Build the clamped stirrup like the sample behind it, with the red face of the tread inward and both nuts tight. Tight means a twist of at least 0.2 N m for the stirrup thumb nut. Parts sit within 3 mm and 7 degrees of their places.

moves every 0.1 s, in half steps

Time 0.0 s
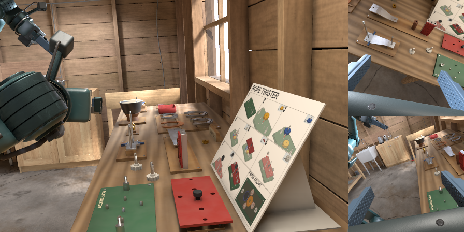C511 R451517389480512597597513519110e399545315 L408498512566574514526495403110e319495542

L500500500500500500463
L516506498
L537518493
L565530490
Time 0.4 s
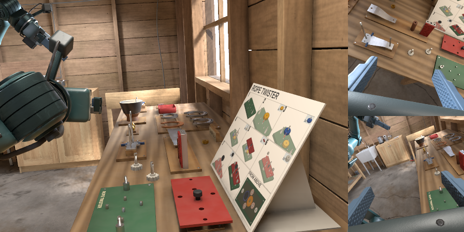C511 R451517389480512597597513519110e399545315 L414500511566574514526495403086e323495544

L591540485
L605544482
L607546481
L607548481
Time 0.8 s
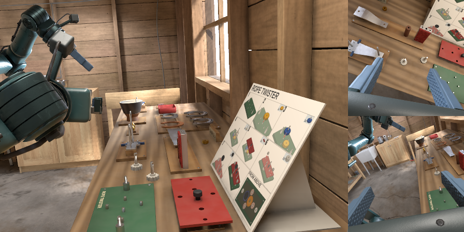C511 R451517389480512597597513518110e399545315 L437510507566574514526495403073e349500548

L607548481500502498500
L605550482501504498500e590544481
L603554482502506500500
L603556482502508500500
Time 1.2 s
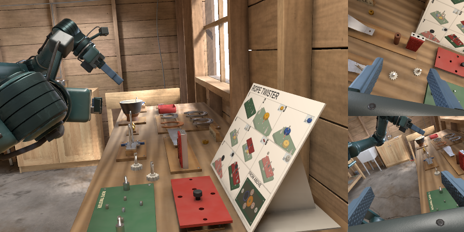C511 R451517389480512597597513518110e399545315 L460522503566574512522496403073e371511543

L603560482502508500500
L601560483503508497500
L601562483503510497500
L599562483504512499500
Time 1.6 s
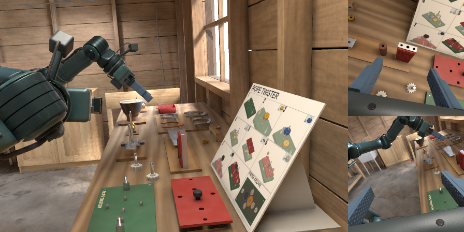C511 R451517389480512597597513518110e399545315 L482536499567574509515498401073e385520535

L595560484504510499500
L581550486504508499500
L559536489502506500500
L534520496501504498500
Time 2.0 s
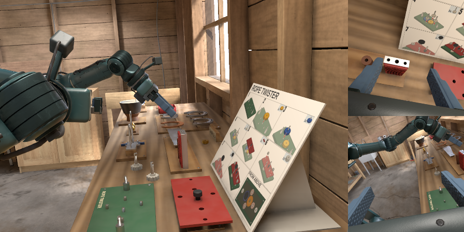C511 R451517389480512597597513519110e399545315 L498547496567574506509500400073e396524526

L515506500
hold
hold
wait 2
L501516514500498500500
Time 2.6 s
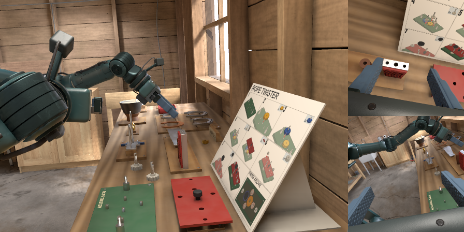C511 R451517389480512597597513519110e399545315 L499547496568573506509500400073e396525525

L502534526
L503556522498498500500
L505570511
L514572505
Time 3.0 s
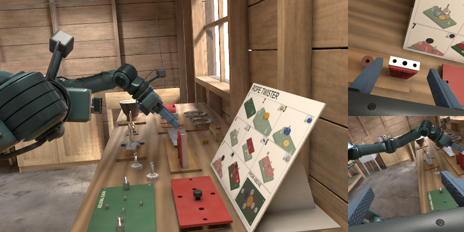C511 R451517389480512597597513519110e399545315 L500558500567574507510499401073e394528525

L524564504
L532556502
L533550502
L527536501
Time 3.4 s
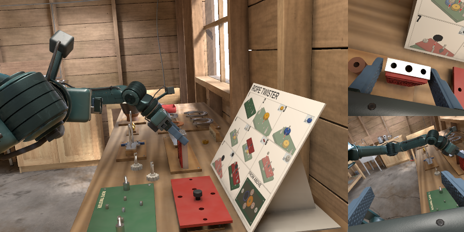C511 R451517389480512597597513519110e399545315 L506571501567574507510500401073e397533520

L519524503
L509510502
hold
L500500500
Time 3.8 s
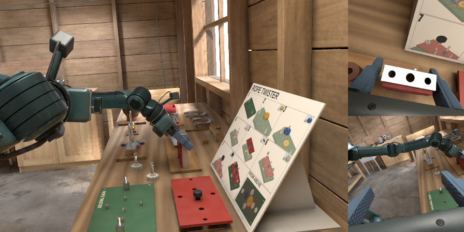C511 R451517389480512597597513519110e399545315 L508574501567574507510500401073e399533518

L500500500500500500460
L500500500500500500460
L500500500500500500460
L500500500500500500460
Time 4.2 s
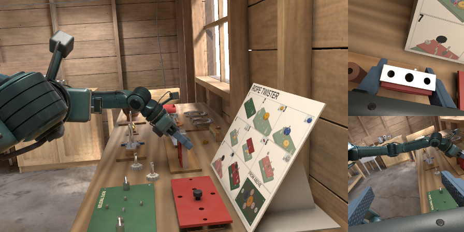C511 R451517389480512597597513519110e399545315 L508574501568573507510500401060e399534518

L500500500500500500490
L500500500500500500490
L500500500500500500490
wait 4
L500476500
L500448500
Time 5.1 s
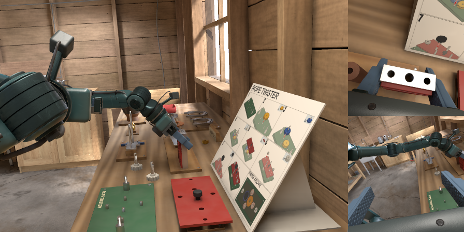C511 R451517389480512597597513519110e399545315 L508573501567574507510500401060e399533518

L499422502500498500500
L494414508500494500500
L482410525500484500500
L465414548500470500500
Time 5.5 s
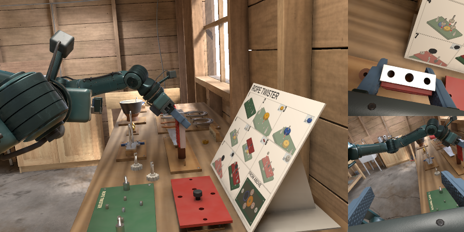C511 R451517389480512597597513519110e399545315 L506555504567574511516500401060e399526521

L450430570500456500500
L439452584500448500500
L432464589500444500500
L430470590500442502500
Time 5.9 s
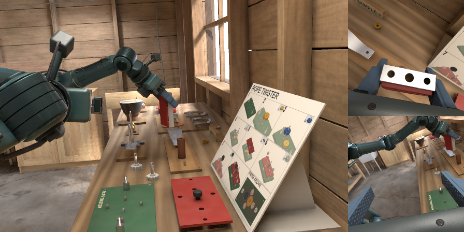C511 R451517389480512597597513519110e399545315 L494543521559573534551499414060e394522528

L430470590500442502500
L429470586500442500500
L427470587500442500500
L427470587500442502500
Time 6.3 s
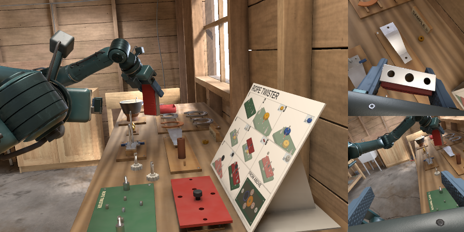C511 R451517389480512597597513519110e399545315 L478536540538574556583499444060e389519533

L427472587500442502500
L427474587502442500500
L426484583502442500500
L429498578500444500500
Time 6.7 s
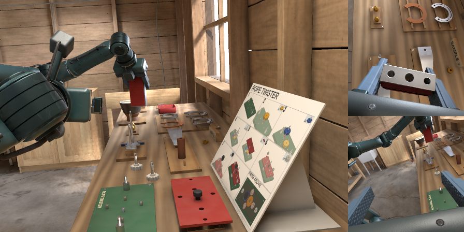C511 R451517389480512597597513519110e399545315 L462531559511573567599499485060e386516535

L443510560500458500500
L462518538500472502500
L482512519500486502500
L495502505500496500500
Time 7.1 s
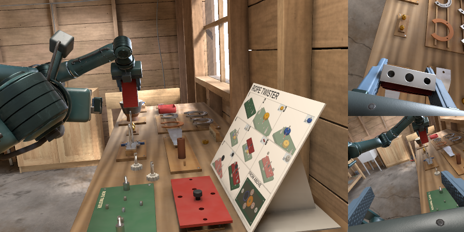C511 R451517389480512597597513519110e399545315 L453534569494573568600500508060e385516536

hold
hold
L492504492500498500500
L484510487500496500500
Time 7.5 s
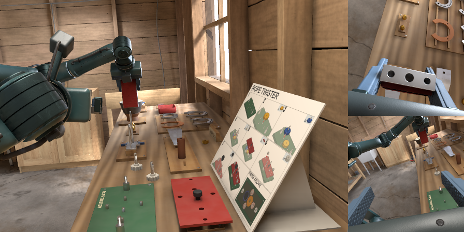C511 R451517389480512597597513519110e399545315 L452534568494573568600500509060e384516536

L487506491500496500500
hold
hold
L502500500
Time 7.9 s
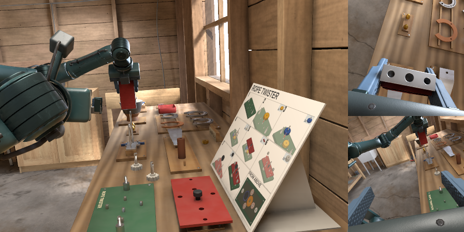C511 R451517389480512597597513519110e399545315 L451535567493573568599500511060e383517537

L500500502
L499502519
L497504536
L495506538
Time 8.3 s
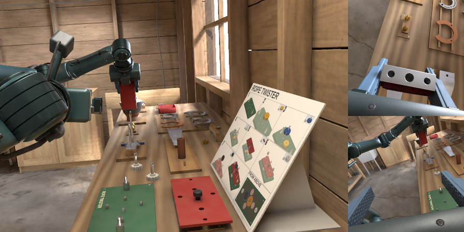C511 R451517389480512597597513519110e399545315 L450536571493573567599500511060e382516537

L496506532
L499510519
L500512508
L500514500
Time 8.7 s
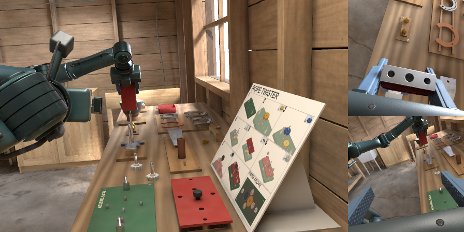C511 R451517389480512597597513519110e399545315 L450538576493573567599500511060e381517538

L498514499
L500508498
hold
hold
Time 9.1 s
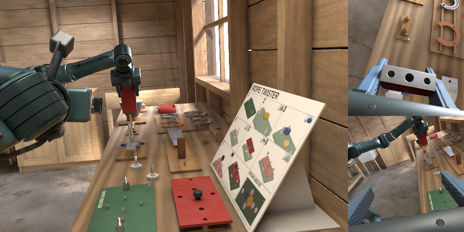C511 R451517389480512597597513519110e399545315 L450540576493573568599500511060e381517538

hold
L500524498
L500552498
L500570500
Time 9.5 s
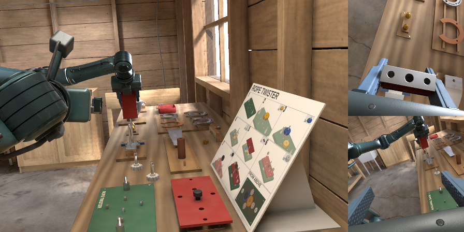C511 R451517389480512597597513519110e399545315 L450548576493573568599500511060e380519538

L500576500
L500578498
L500576498
L500562498
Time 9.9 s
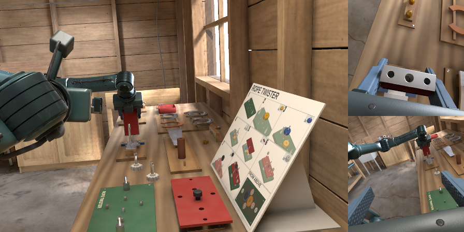C511 R451517389480512597597513519110e399545315 L450565576493573568599500511060e379525537

L500548498
L500534498
L500522498
L500510498
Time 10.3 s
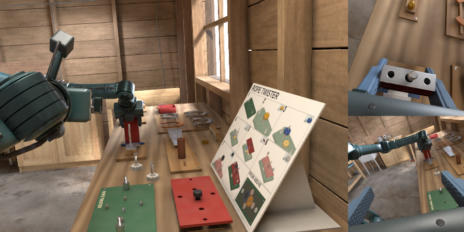C511 R451517389480512597597513519110e399545315 L450572576493573568599500511060e379527536

hold
hold
L500500500
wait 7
L500500500500500500517
hold
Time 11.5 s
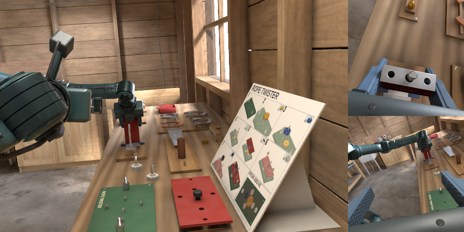C511 R451517389480512597597513519110e399545315 L450572576493573568599500511064e379527536

hold
hold
hold
L501490489
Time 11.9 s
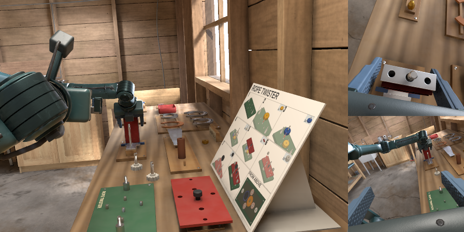C511 R451517389480512597597513519110e399545315 L450572576493573568599500511077e379527536

L503472472
L505454455
L508442442500502500500
L522448433500514500500
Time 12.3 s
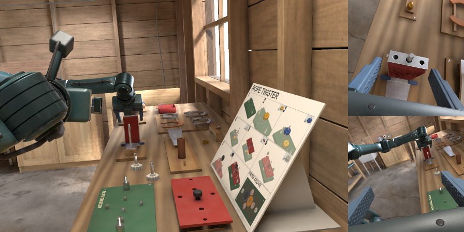C511 R451517389480512597597513519110e399545315 L451563567493573568600500510077e380526536

L540468430500532500500
L553490431500546500500
L558506436500552500464
L561514439498554500500
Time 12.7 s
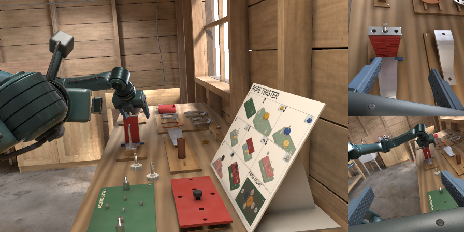C511 R451517389480512597597513519110e399545315 L462559552515573567598500478075e381526535

L563516441498556500500
L561516439500556500500
L559516438500554500500
L560516435500556498500
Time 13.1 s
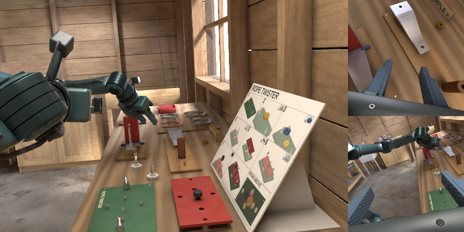C511 R451517389480512597597513519110e399545315 L475563538540574554580500440041e383528534

L560516435500556498500
L558516436500554498500
L556514436500554498500
L549512442500548500500
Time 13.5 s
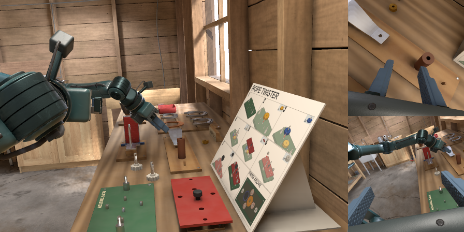C511 R451517389480512597597513519110e399545315 L488566523560573532548500412041e385529532

L537508458500536500500
L522504474500524498500
L506502490
hold
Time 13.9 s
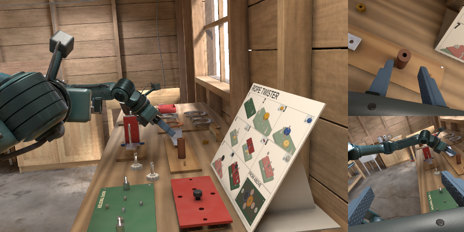C511 R451517389480512597597513519110e399545315 L494568517565573521530500405041e387530530

hold
L503502503
L513516509
L524532513
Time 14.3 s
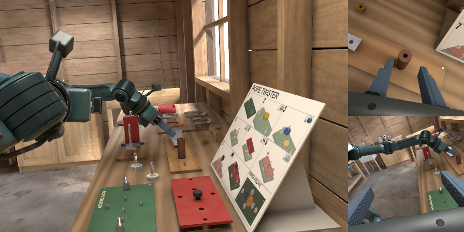C511 R451517389480512597597513519110e399545315 L495569518565573521531500405041e388530530

L530546513
L534552512
L532552511
L529546509
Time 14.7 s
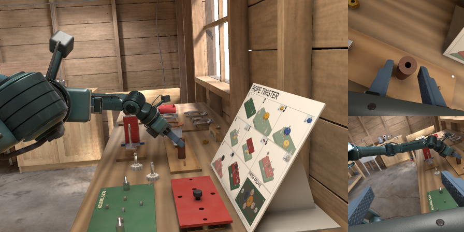C511 R451517389480512597597513519110e399545315 L502580521565573521530500405041e393534524

L523536509
L518522506
L509510502
hold
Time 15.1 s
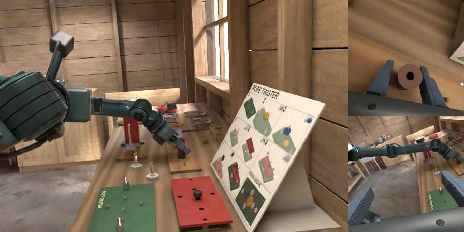C511 R451517389480512597597513519110e399545315 L506586522565573521530500405041e396536519

L500500500
L500500502500500500460
hold
hold
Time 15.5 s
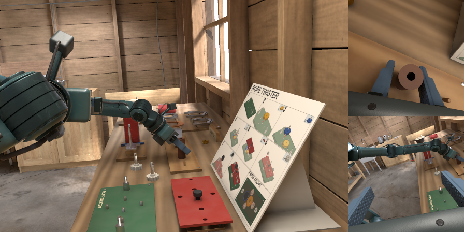C511 R451517389480512597597513519110e399545315 L506586522565573521530500405032e396536519

hold
hold
hold
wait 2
L500474500
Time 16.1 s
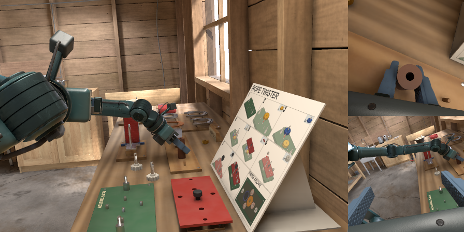C511 R451517389480512597597513519110e399545315 L506586522565573521530500405025e396536519

L500446500
L496428501
L486422501500498500500
L457428509500492500500
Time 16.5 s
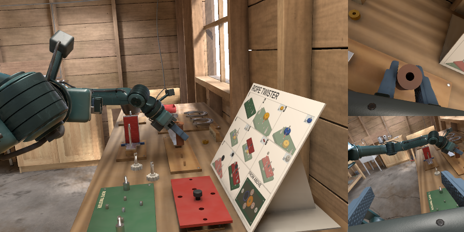C511 R451517389480512597597513519110e399545315 L505571522565573521531500405025e395531524

L423442515500486502500
L404452518500484502500
L398458520498482500500
L395462518498482500500
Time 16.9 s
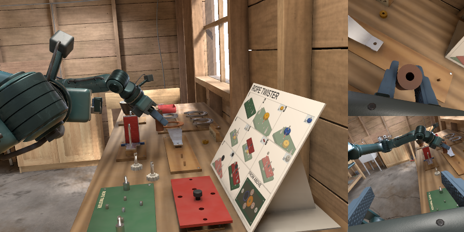C511 R451517389480512597597513519110e399545315 L485559526562573529542500409025e381525536

L399462517500482502500
L421470514500486502500
L447480511499490502500
L473492507
